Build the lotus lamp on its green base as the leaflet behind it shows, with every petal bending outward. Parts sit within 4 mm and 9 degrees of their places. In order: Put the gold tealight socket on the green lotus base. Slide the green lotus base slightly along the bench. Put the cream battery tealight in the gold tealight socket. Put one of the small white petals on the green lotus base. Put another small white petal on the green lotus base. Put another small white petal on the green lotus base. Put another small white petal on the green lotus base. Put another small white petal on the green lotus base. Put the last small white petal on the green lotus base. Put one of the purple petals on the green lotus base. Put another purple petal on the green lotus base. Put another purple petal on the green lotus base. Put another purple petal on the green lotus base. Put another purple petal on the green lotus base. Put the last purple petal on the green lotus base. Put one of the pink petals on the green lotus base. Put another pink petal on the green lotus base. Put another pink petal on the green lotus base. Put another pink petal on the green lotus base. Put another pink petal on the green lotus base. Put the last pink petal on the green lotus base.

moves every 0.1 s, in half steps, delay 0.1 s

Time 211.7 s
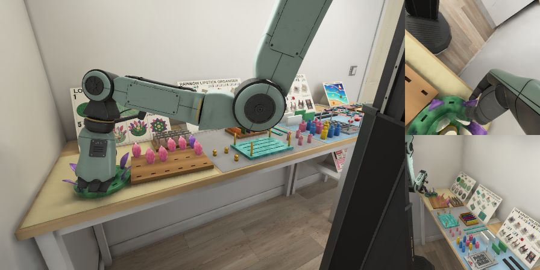C520 R428569358452579539523554419005t519539649i521573650m508553584r487548576e529516347

R519480485500504500500r500500503
R525476487500510500500m500500503r500500502
R532474501499524498500m500500503
R539476522501546497500
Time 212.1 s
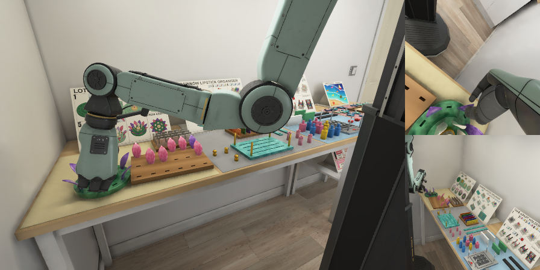C520 R433565355455579541518553417004t519540649i521573650m508552587r487548580e534517346

R544478542502562495500m500500502
R543478558502574495500
R539480568500580496500
R535482572499580494500
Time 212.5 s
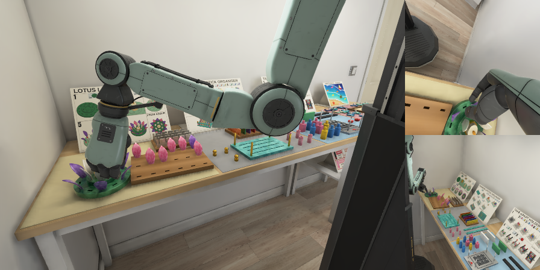C520 R444560366483580558477554419004t519540649i521573650m508552589r486548580e538518347

R531482574499580494500
R530484577499580494500
R531488579497580495500
R531490581498580496500
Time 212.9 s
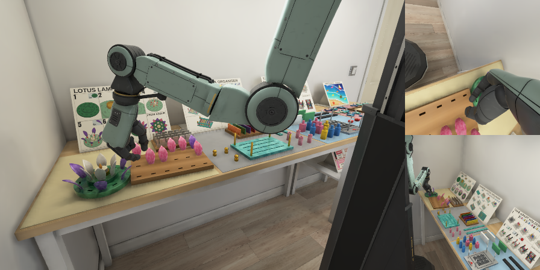C520 R453556383523581554436554446004t519540649i521573650m508552589r486548580e535517351

R530490584498580496500
R531492586496580497500
R532496588496580497500
R535498586496580497500
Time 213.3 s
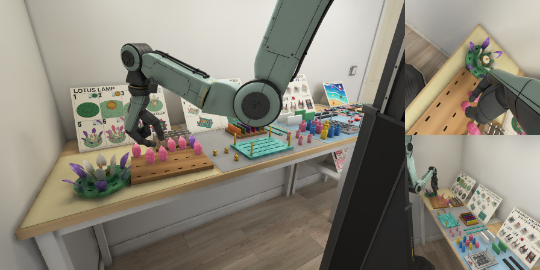C520 R462554400551582527416554492004t519540649i521573650m508552589r486548580e530515358

R536500587497580499500
R538504586496578500500
R540506585496578500500
R541508585496580502500
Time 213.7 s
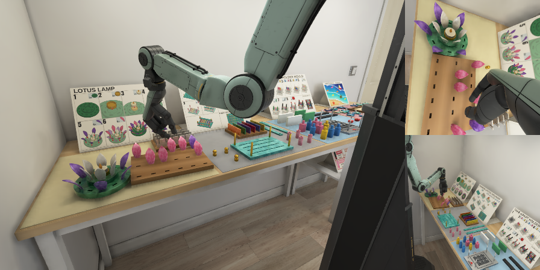C520 R471555418556582488427556540004t519540649i521573650m508552589r486548580e528512368

R544514581496580502500
R547518579498578501500
R547522570499572503500
R543526554500562504500
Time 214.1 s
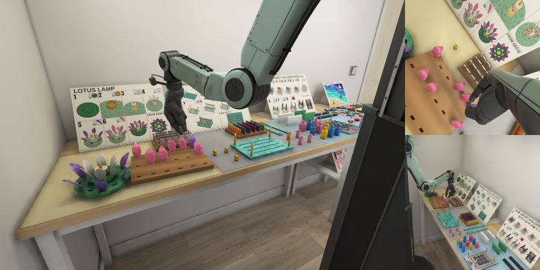C520 R480558435537581455463557573004t519540649i521573650m508552589r486548580e530510378

R536526533501546502500
R525526512500528500500
R512520500500514500500
R504508498
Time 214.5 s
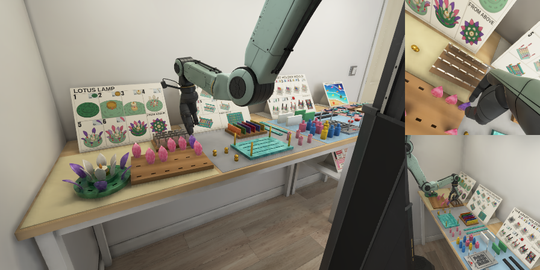C520 R486564440520581445486558581004t519540649i521573650m508552589r486548580e533510379

hold
R500500500
hold
R503506496
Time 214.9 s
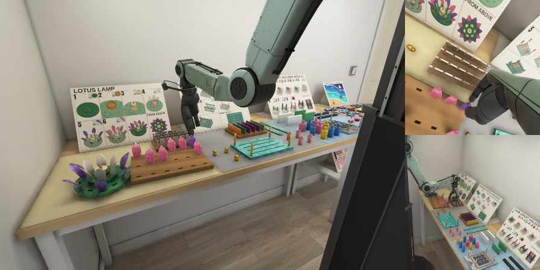C520 R487564440520581445487557581004t519540649i521573650m508552589r486548580e533510379

R505516488
R505522484
R505524484
R504518486t500503500i500498500
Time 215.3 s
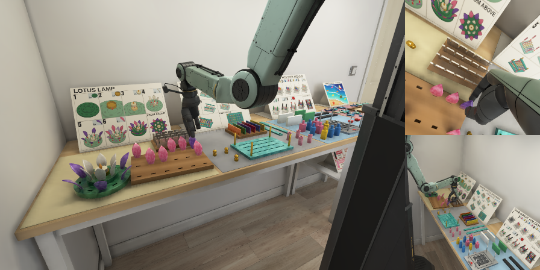C520 R488568438520581445487557581004t519540649i521573650m508552589r486548580e535512376

Rt500505500i500496500
R500500500
R500500500t500504500i500496500
Rt500504500i500496500
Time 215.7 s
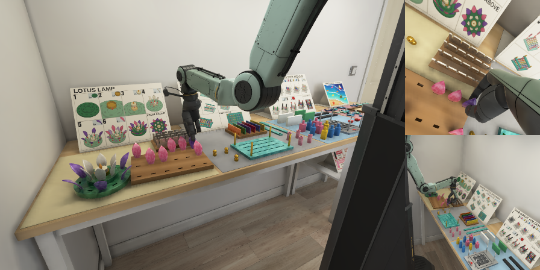C520 R488570436520581445487557581000t519544649i521570650m508552589r486548580e535512375

Rt500504500i500496500
Rt500504500i501495500
Rt500503499i500497499
Rt501506497i501494497m500500497r500501497
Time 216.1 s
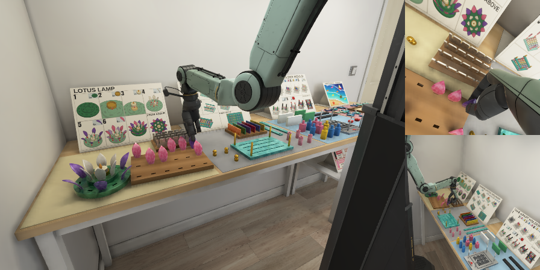C520 R488570436520581446487557581000t519546649i522567651m508552589r486548580e535512375

Rt501510496i501491496m500500496r500500496
R500494500
R500480500m500500496r500500497
R494466497m500500496r500500497
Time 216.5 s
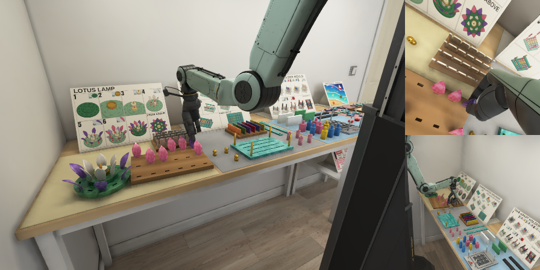C520 R488569436520581445487557581000t519547648i522567650m508552585r487548576e535512375

R485458492m500500496r500500497
R463456482m500500496r500501497
R434458467499500498500m500500496r500501497
R411464457496498497500
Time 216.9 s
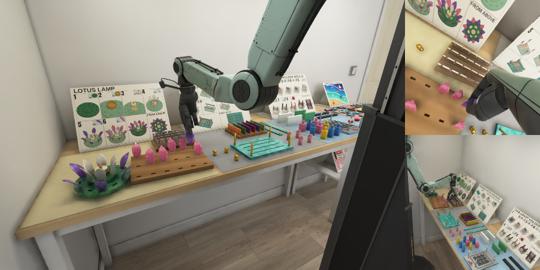C520 R482559433520582446487557581000t519547648i522566650m508552580r486549572e531511376

R399474452m500501497r500501497
R396482452499498498500
R396488452500496500500
R395492450501496502500m500501499r500501498
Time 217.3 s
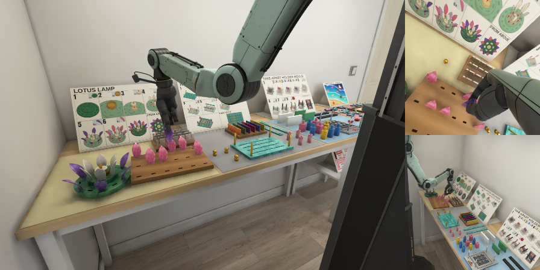C520 R459554423523581445487558580000t519547648i522566650m508553577r486550569e518505377

R395498450502496504500
R395504450
R393510449502498504500
R398514451502496504500
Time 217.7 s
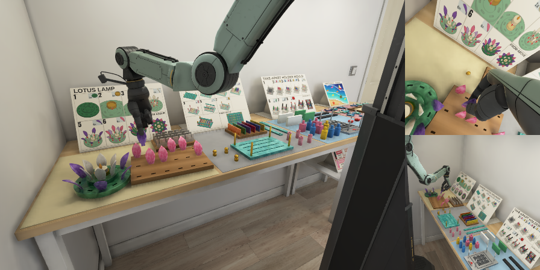C520 R436554412524581447484557580000t519547648i522566650m508554576r486551567e503497375

R406518453502496504500
R416522459
R432524467503500505500
R448526476
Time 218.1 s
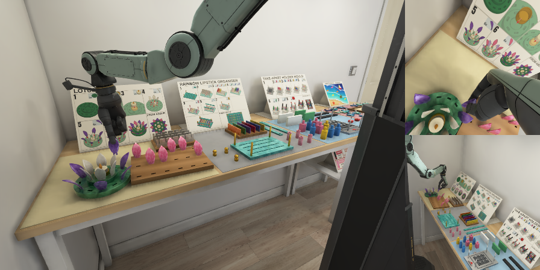C520 R415559402525582448481557580000t519547648i522566650m508554576r486551567e489486374

R470528487502500504500
R486522496
R496512500501500502500
hold
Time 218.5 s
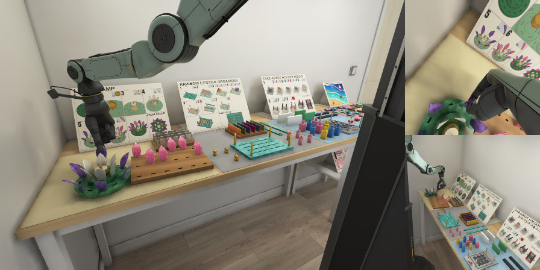C520 R409564399524582449480556581000t519547648i522566650m508554576r486551567e484481374

hold
hold
R500502500
R502504499
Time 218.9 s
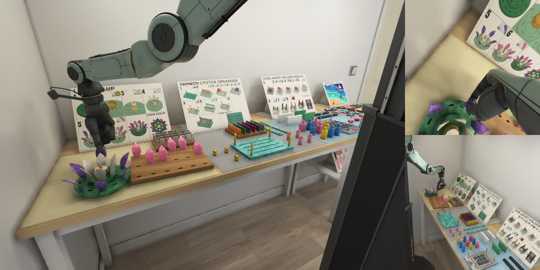C520 R409564399524583449480555581000t519547648i522566650m508554576r486551567e484482373

R503506496499502498500
R503506494
R502504495
R503506496501502497500
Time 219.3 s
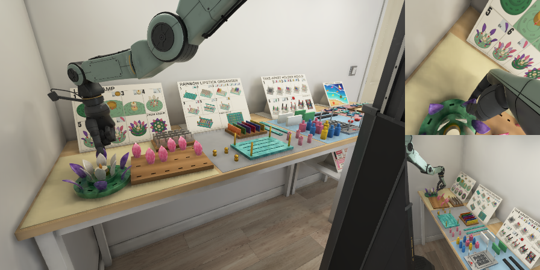C520 R410565398524582448481556581000t519547648i522566650m508554576r486551567e484482373

R501506497
R501508497
R502510499
R502510499
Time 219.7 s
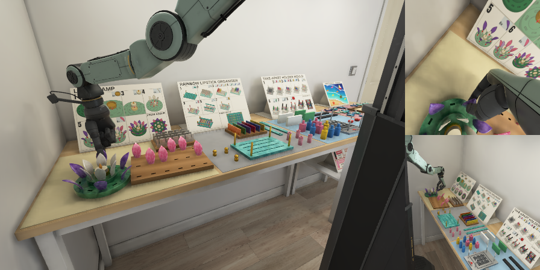C520 R410567397524582449483556581000t519547648i522566650m508554576r486551567e483480373

R500510500
R500510500
R500508500
R500504500
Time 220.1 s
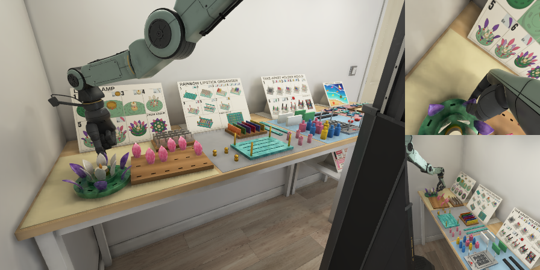C520 R410569397524582448483556581000t519547648i522566650m508554576r486551567e482479373

hold
hold
Rt502507498i501493498
Rt501503499i501497499
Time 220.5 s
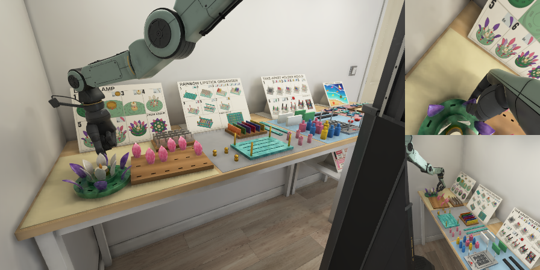C520 R410569397524582449482556581000t519547648i522566650m508554576r486551567e482479373

Rt500499500i500501500
hold
Rt500499500
Rt500499500i500501500
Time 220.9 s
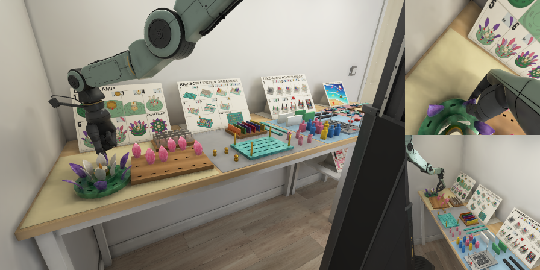C520 R410570397524582449482556581000t519545648i522568650m508554576r486551567e482479373

Rt500498500i500502500
Rt500497500i499504500
Rt500496500i499503500m500499502r500499502
Rm500501504r500498506
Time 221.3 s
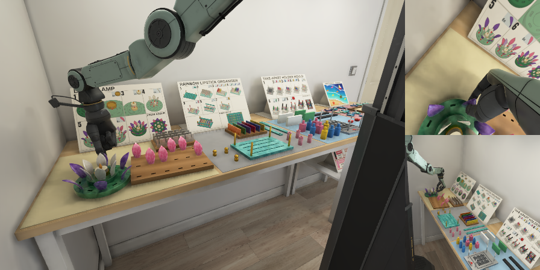C520 R410570397524582449482556581000t519543648i522571650m508554576r486551567e482479373

Rt500498500i500501500m500500506r500499507
R497492506i500501500m500497507r500499507
R493484517t500499500m499498508r500499506
R494478526r500499505
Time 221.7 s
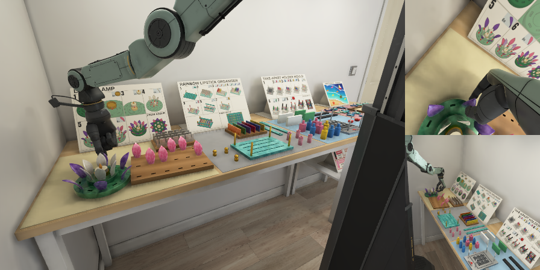C520 R410568398524582449482556581003t519541648i521572650m508552584r486549575e481478375

R498474530m500501504
R515472540502498495500
R537474551506494490500m500500502
R555480559506490485500
